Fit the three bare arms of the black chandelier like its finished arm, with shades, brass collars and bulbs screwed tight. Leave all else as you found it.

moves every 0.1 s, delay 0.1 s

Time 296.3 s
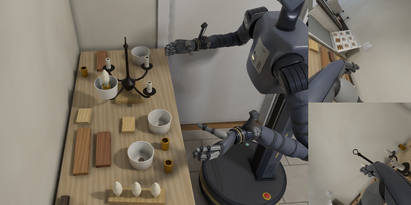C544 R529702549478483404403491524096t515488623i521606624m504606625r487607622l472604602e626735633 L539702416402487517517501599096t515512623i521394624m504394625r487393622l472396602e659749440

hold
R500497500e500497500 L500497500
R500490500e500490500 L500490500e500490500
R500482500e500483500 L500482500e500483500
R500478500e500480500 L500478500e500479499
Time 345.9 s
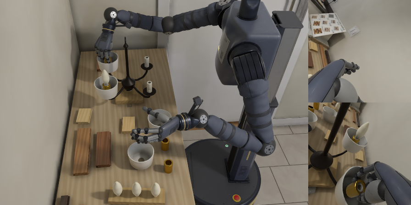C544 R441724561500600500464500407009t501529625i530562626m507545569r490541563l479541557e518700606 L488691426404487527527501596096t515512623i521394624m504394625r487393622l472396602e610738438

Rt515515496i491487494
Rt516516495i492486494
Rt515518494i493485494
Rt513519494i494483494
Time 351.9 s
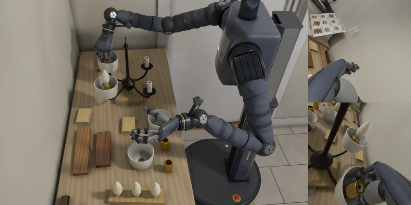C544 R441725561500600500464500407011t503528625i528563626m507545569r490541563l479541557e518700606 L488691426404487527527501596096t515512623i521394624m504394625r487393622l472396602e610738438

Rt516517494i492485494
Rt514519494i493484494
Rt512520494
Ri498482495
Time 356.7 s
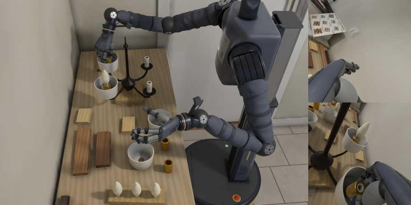C544 R441725561500600500464500407023t515521625i516573626m507545569r490541563l479541557e518701606 L488691426404487527527501596096t515512623i521394624m504394625r487393622l472396602e610738438

Rt481509500i517492500
R500500500t489510500i510491500
Rt501513500i500488499
Rt511517499i492484496
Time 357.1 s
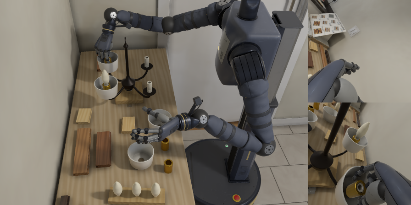C544 R441725561500600500464500407011t496529625i534564626m507545569r490541563l479541557e518701606 L488691426404487527527501596096t515512623i521394624m504394625r487393622l472396602e610738438

Rt514518498i490483494
Rt516512499i492487495
Rt516511499i492488495
Rt516512498i491488495
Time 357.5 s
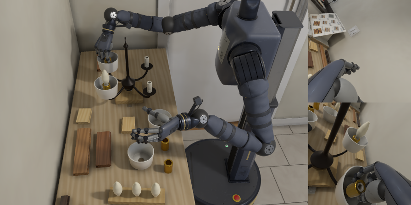C544 R441725561500600500464500407007t499531625i531561625m507545569r490541563l479541557e518701606 L488691426404487527527501596096t515512623i521394624m504394625r487393622l472396602e610738438

Rt517514496i491487494
Rt516515495i491486494
Rt516517495i492485494
Rt514519494i493484494
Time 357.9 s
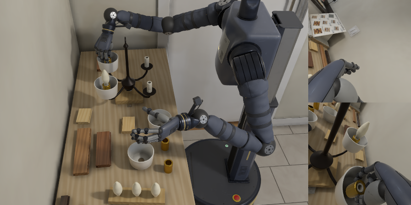C544 R441725561500600500464500407015t507526625i524566626m507545569r490541563l479541557e518701606 L488691426404487527527501596096t515512623i521394624m504394625r487393622l472396602e610738438

Rt512520494i495483494
Rt510521494i498482495
Rt503499499i498502500
Rt501496499i499505500
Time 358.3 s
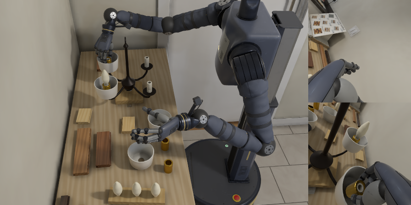C544 R441725561500600500464500407017t517525625i515568626m507545569r490541563l479541557e518701606 L488691426404487527527501596096t515512623i521394624m504394625r487393622l472396602e610738438

Rt498496500i500505500
Rt492498500i506503500
Rt485502500i514498500
Rt481508500i518492500
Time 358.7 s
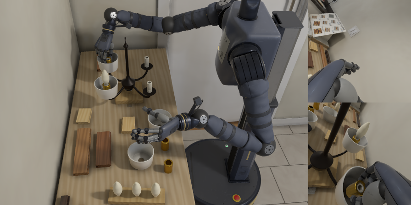C544 R441725561500600500464500407024t512521625i518573626m507545569r490541563l479541557e518701606 L489691426404487527527501596096t515512623i521394624m504394625r487393622l472396602e610738438

Rt486510500i514491500
Rt496512500i504489499
Rt508515499i495486497
R500500500t514518498i490483495
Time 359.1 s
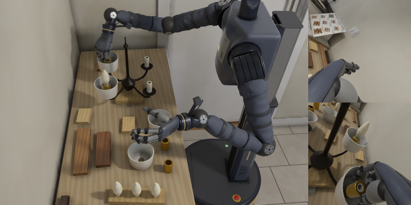C544 R441725561500600500464500407008t497530625i533562625m507545569r490541563l479541557e518701606 L488691426404487527527501596096t515512623i521394624m504394625r487393622l472396602e610738438

Rt516512500i492487496
Rt516511499i492487495
Rt516511498i492487495
Rt516513497i491487495
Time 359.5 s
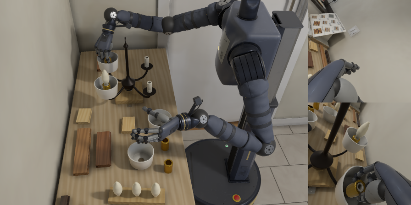C544 R441725561500600500464500407009t501530625i531561626m507545569r490541563l479541557e518701606 L488691426404487527527501596096t515512623i521394624m504394625r487393622l472396602e610738438

Rt516515496i491487494
Rt516517495i491486494
Rt515518494i492485494
Rt514519494i493484494
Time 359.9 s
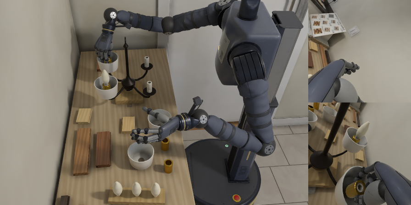C544 R441725561500600500464500407015t508525625i523566626m507545569r490541563l479541557e518701606 L488691426404487527527501596096t515512623i521394624m504394625r487393622l472396602e610738438

hold
Rt504500499i496502500
Rt501497499i498504500
Rt500496499i498505500
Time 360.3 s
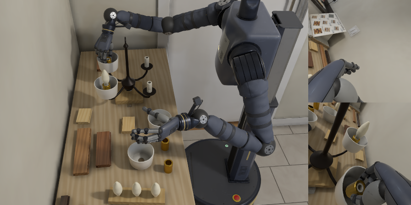C544 R441725561500600500464500407019t517523625i515569626m507545569r490541563l479541557e518701606 L488691426404487527527501596096t515512623i521394624m504394625r487393622l472396602e610738438

Rt496497500i503503500
Rt488500500i511500500
Rt482506500i518495500
Rt482510500i516491500
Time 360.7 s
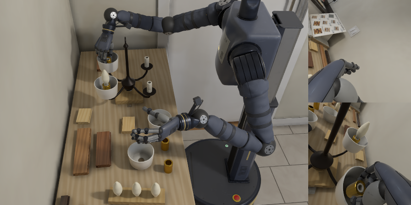C544 R441725561500600500464500407023t509521624i522572626m507545569r490541563l479541557e518701606 L488691426404487527527501596096t515512623i521394624m504394625r487393622l472396602e610738438

Rt491511500i508490499
Rt503513500i498487498
Rt513517499i492484496
Rt515517498i491484495
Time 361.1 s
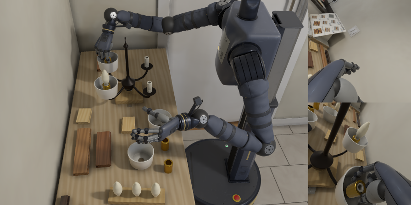C544 R441725561500600500464500407007t497531625i533561625m507545569r490541563l479541557e518701606 L488691426404487527527501596096t515512623i521394624m504394625r487393622l472396602e610738438

Rt516511500i492487496
Rt516510499i491488495
Rt516512498i490488495
Rt516514496
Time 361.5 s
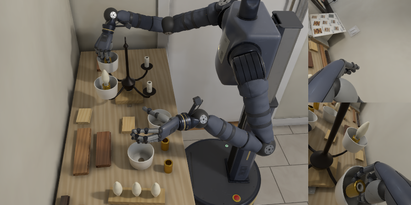C544 R441725561500600500464500407009t501529625i530562626m507545569r490541563l479541557e518701606 L488691426404487527527501596096t515512623i521394624m504394625r487393622l472396602e610738438

Rt516516495i491486494
Rt515517494i492485494
Rt514519494i493484494
Rt512520494
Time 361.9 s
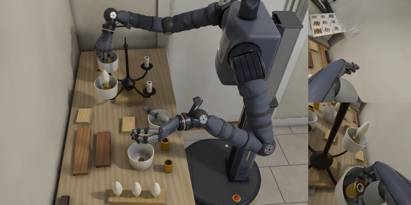C544 R441725561500600500464500407016t511525625i520567626m507545569r490541563l479541557e518701606 L488691426404487527527501596096t515512623i521394624m504394625r487393622l472396602e610738438

Ri499482495
Rt503499499i498503500
Rt501496499i499506500
Rt498496500i501505500
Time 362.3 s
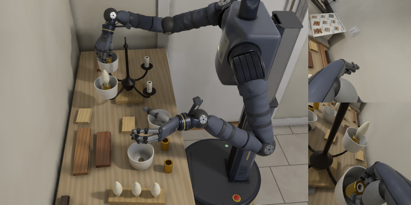C544 R441725561500600500464500407019t517523625i514570626m507545569r490541563l479541557e518701606 L488691426404487527527501596096t515512623i521394624m504394625r487393622l472396602e610738438

Rt491498500i508502500
Rt483503500i515496500
Rt481508500i518492500
R500500500t487510500i512491500
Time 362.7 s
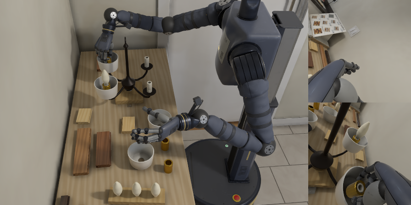C544 R441725561500600500464500407021t505522625i526571626m507545569r490541563l479541557e518701606 L488691426404487527527501596096t515512623i521394624m504394625r487393622l472396602e610738438

Rt499512500i502489499
Rt509516499i493485496
Rt514518498i490483494
Rt516512500i492487496
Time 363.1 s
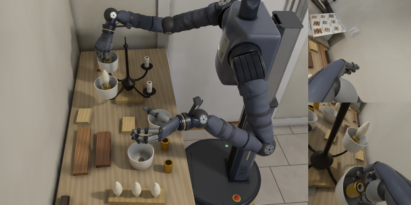C544 R441725561500600500464500407006t498532625i532561625m507545569r490541563l479541557e518701606 L488691426404487527527501596096t515512623i521394624m504394625r487393622l472396602e610738438

Rt516511499i492488496
Rt516512498i491488495
Rt516514496i491487494
Rt516515495i492486494
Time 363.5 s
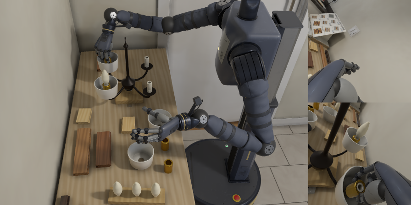C544 R441725561500600500464500407011t503528625i528563626m507545569r490541563l479541557e518701606 L488691426404487527527501596096t515512623i521394624m504394625r487393622l472396602e610738438

Rt515517494i492485494
Rt514519494i493484494
Rt512520494i494483494
Rt510521494i497483495
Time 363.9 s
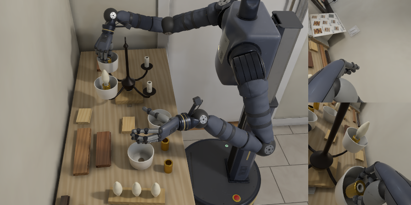C544 R441725561500600500464500407017t512524625i519567626m507545569r490541563l479541557e518701606 L488691426404487527527501596096t515512623i521394624m504394625r487393622l472396602e610738438

Rt503500499i497502500
Rt501497499i499505500
Rt500496500i500505500
Rt494497500i505503500
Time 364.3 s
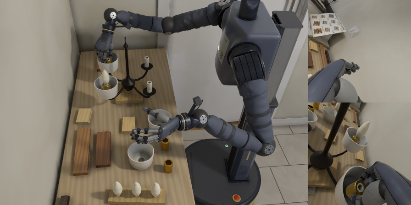C544 R441725561500600500464500407021t517522624i514571626m507545569r490541563l479541557e518701606 L488691426404487527527501596096t515512623i521394624m504394625r487393622l472396602e610738438

Rt486501500i513499500
Rt481507500i518493500
Rt484510500i515491500
Rt494511500i506490499
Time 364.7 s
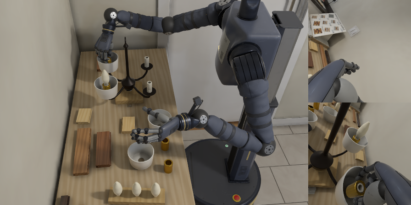C544 R441725561500600500464500407018t500524625i530569626m507545569r490541563l479541557e518701606 L488691426404487527527501596096t515512623i521394624m504394625r487393622l472396602e610738438

Rt506514500i496487498
Rt513518498i490483495
Rt517513499i492487496
Ri492487496
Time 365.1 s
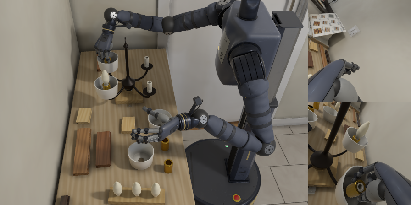C544 R441725561500600500464500407006t498532625i532561625m507545569r490541563l479541557e518701606 L488691426404487527527501596096t515512623i521394624m504394625r487393622l472396602e610738438

R500500499t516511498i492487495
Rt515513497i491487494
Rt515515496i491487494
Rt515517495i491486494
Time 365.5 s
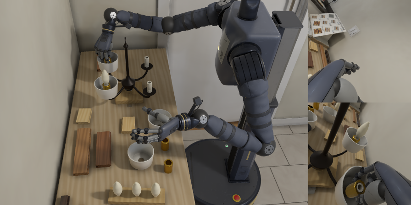C544 R441725561500600500464500407012t504527625i527564626m507545569r490541563l479541557e518701606 L488691426404487527527501596096t515512623i521394624m504394625r487393622l472396602e610738438

Rt515518494i493485494
Ri494483495
Rt511520494
Rt504501499i496501500
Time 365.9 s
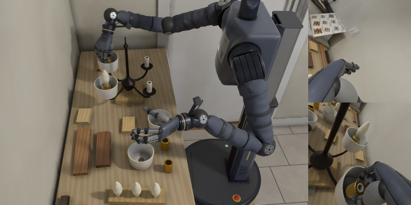C544 R441725561500600500464500407017t514524625i517568626m507545569r490541563l479541557e518701606 L488691426404487527527501596096t515512623i521394624m504394625r487393622l472396602e610738438

Rt501498500i498503500
Rt500496500i499505500
Rt497497500i502503500
Rt490499500i510501500
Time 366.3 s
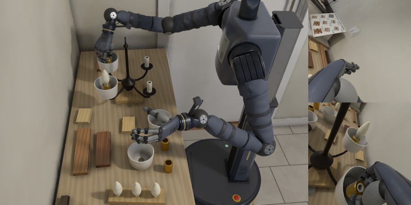C544 R441725561500600500464500407022t517522625i514572626m507545569r490541563l479541557e518701606 L488691426404487527527501596096t515512623i521394624m504394625r487393622l472396602e610738438

Rt483504500i517496500
R500500500t482509499i518492499
Rt489510499i510491499
Rt501513500i500488499
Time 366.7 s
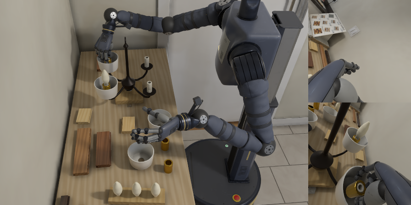C544 R441725561500600500464500407015t498526625i533567625m507545569r490541563l479541557e518701606 L488691426404487527527501596096t515512623i521394624m504394625r487393622l472396602e610738438

Rt511516500i492484497
Rt514518498i490483495
Rt516512499i492487495
Ri492488495
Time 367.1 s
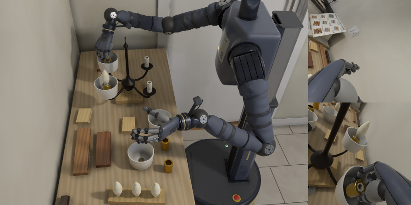C544 R441725561500600500464500407006t498532625i532561626m507545569r490541563l479541557e518701606 L488691426404487527527501596096t515512623i521394624m504394625r487393622l472396602e610738438

Rt516512498i491488495
Rt516514496i490487494
Rt516515495i491487494
Rt515517494i492485494
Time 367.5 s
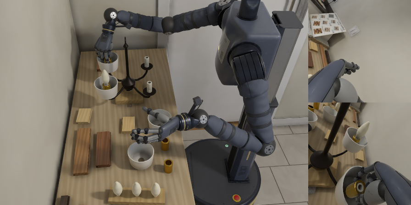C544 R441725561500600500464500407013t505527625i526565626m507545569r490541563l479541557e518701606 L488691426404487527527501596096t515512623i521394624m504394625r487393622l472396602e610738438

Rt514519494i494484494
Rt512520494i495483495
hold
Rt503499499i498502500
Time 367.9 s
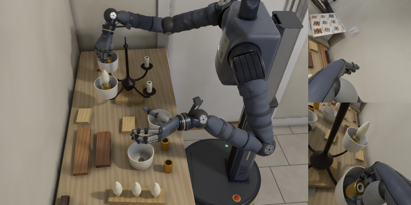C544 R441725561500600500464500407017t516524625i515568625m507545569r490541563l479541557e518701606 L488691426404487527527501596096t515512623i521394624m504394625r487393622l472396602e610738438

Rt500496500i499505500
Rt498496500i500505500
Rt493498500i507502500
Rt485502500i515498500
